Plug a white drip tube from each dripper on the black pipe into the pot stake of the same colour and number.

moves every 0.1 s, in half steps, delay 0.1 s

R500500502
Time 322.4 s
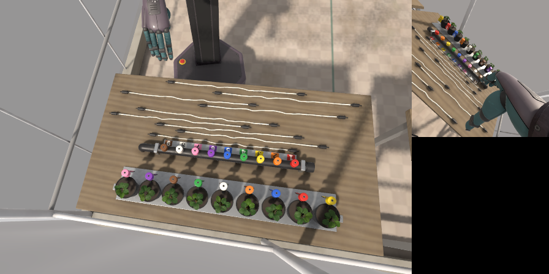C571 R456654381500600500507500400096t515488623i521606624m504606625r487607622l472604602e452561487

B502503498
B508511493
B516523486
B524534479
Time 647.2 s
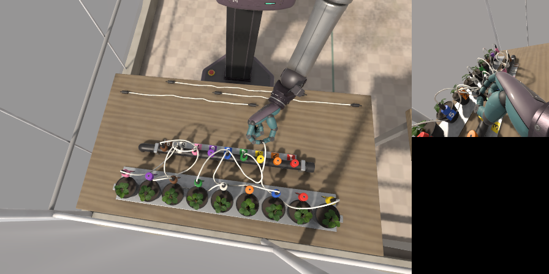C571 R529696303503541409400495495000t518537605i519558607m507545562r490543555l478542550e572598384

R508564462464508488500t501511495i502487491m500500501
R501550469474506492500t502512494e503590481
R499528482485504494500
R499512492i500486491
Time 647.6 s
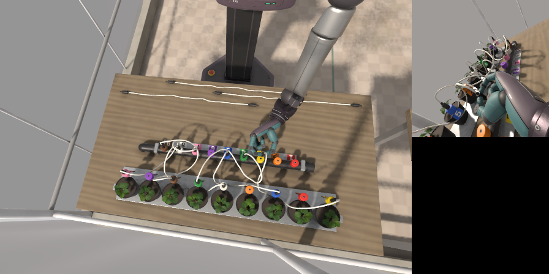C571 R530705297501524403400501499000t518537605i521558607m507545563r490543555l478542550e573615380

hold
hold
hold
hold
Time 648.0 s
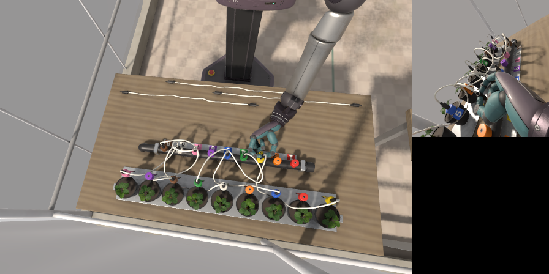C571 R530705296500523403400501500000t518537605i521558607m507545563r490543555l478542550e573616379

hold
R499504504499500496500
R499508504498500490500
R497512505498500488500
R496512503498500488500
R496512503
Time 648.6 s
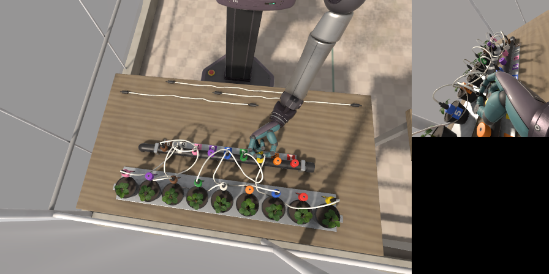C571 R530707297501523403400506500000t518537605i521558607m507545563r490543555l478542550e572616379

R498512502
R498512502500500498500
R498510502t503511495
R498510502
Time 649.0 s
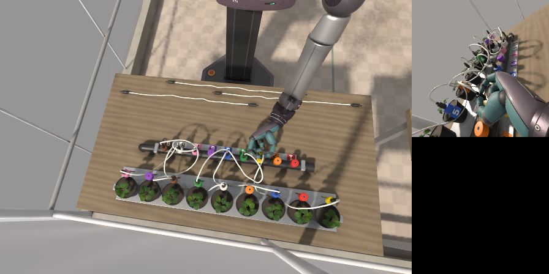C571 R530709297502522403400509500000t518537605i521558607m507545563r490543555l478542550e572618378

R501510504t503515493i502484488
Rt502518490i502481485
R503508504t503521487i504479483
Rt503523485i506477481
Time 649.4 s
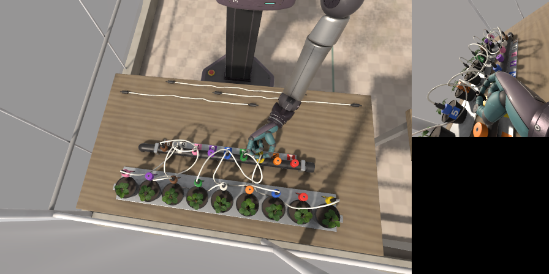C571 R529709296502522402400508500000t520537605i519558607m507545563r490543555l478542550e571618378

Rt503525483i506475478
Rt503526482i507474477
R507506505502498500500
R507506505502498510500
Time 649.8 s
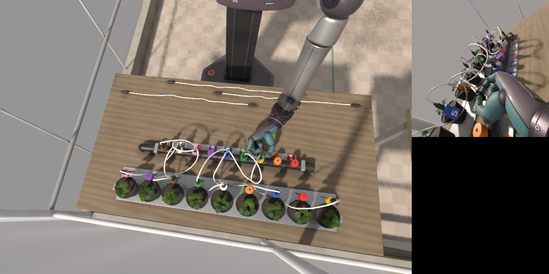C571 R530710296502522402400508500000t521539605i519559607m507545563r490543555l478542550e571618378

R509506505503500520500
R511504504502500526500
R511504504502500526500
R509506503501500518500
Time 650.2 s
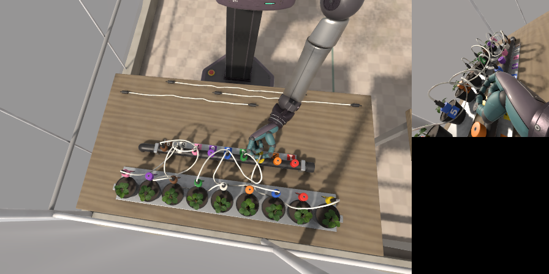C571 R530710296500523403400497500000t521539605i518560607m507545563r490543555l478542550e573622379

R507506503502500510500i507472475
Rt501524482
hold
hold
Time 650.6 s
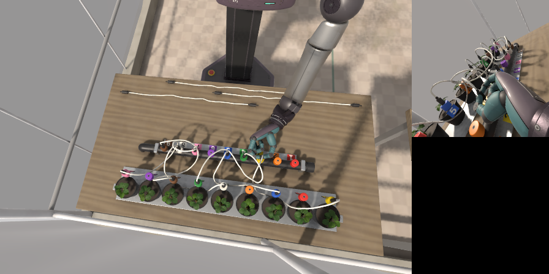C571 R531710296498523403400490500000t521539605i519560607m507545563r490543555l478542550e573623379

hold
R505506505500500502500
R507508505499500506500
R507514505500498510500
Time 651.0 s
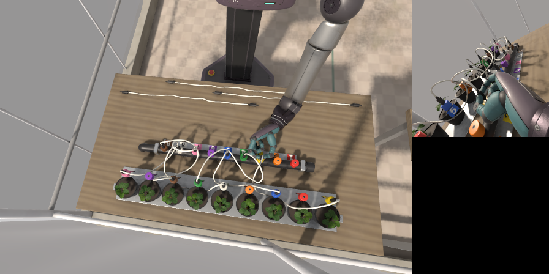C571 R531710296497523403401489500000t521539605i519560607m507545563r490543555l478542550e573624379

R507522505500500510500t501523483
R507526505502512510500
R509528505501526508500
R509528503503538506500t501524480i506472479
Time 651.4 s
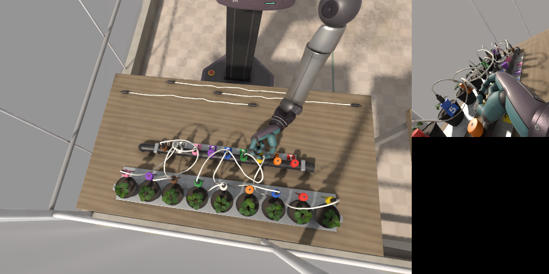C571 R531711296488521403402481508000t522541604i519562607m507545563r490543555l478542550e573628379

R507530503502544502500
R507528503502546500500
R505528503502544498500
R505526503504532497500
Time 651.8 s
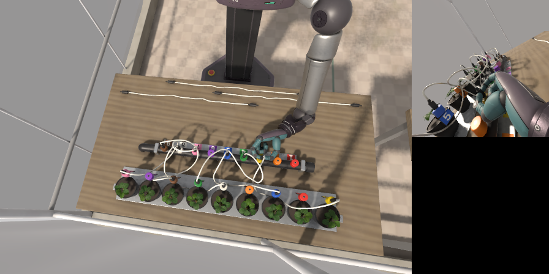C571 R531712296465521409407480531000t523543603i518563607m507545563r490543555l478542550e568633376

R503524506t499520482
R503522506
hold
hold
